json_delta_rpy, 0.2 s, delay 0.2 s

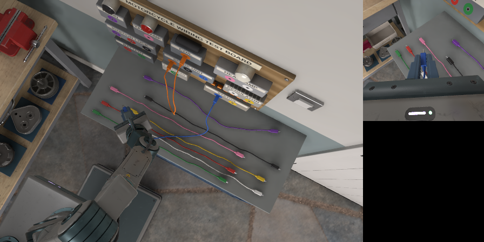R 509 8 147, 42 61 -67, 82 -57 0, 11. Base. Camera 398 -256 1335, 14 7 -99, 45 -89 0

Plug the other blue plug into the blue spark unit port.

{"arm": {"position": {"x": -6.1, "y": -41.8, "z": 20.4}, "rotation": {"roll": -0.1, "pitch": -0.1, "yaw": -8.0}, "grip": 0.00}}
